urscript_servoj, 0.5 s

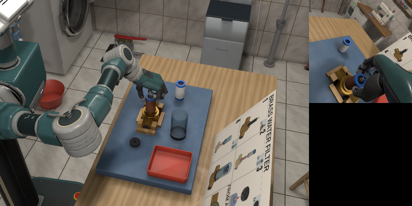R joints 111 22 -96 112 -107 73 -105, 489 93 143, 0 0 -100, 94 33 0, 32, tips 15 22 124, 24 69 125, 6 70 125, -10 40 66, -21 39 59. Torso joints 605. Camera 628 -849 1061, -9 70 -70, 99 15 1
servoj([1.9389, 0.3812, -1.6692, 1.9470, -1.8647, 1.2803, -1.8248])
rq_move(170)
set_thumb([0.015, 0.022, 0.124])
set_index([0.024, 0.069, 0.125])
set_middle([0.006, 0.070, 0.125])
set_ring([-0.010, 0.040, 0.066])
set_little([-0.021, 0.039, 0.059])
set_torso([0.605])

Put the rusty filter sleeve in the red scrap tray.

servoj([1.9627, 0.3744, -1.6518, 1.9340, -1.8338, 1.3086, -1.8152])
rq_move(221)
set_thumb([0.018, 0.051, 0.115])
set_index([0.022, 0.053, 0.120])
set_middle([0.005, 0.055, 0.119])
set_ring([-0.010, 0.040, 0.063])
set_little([-0.020, 0.039, 0.056])
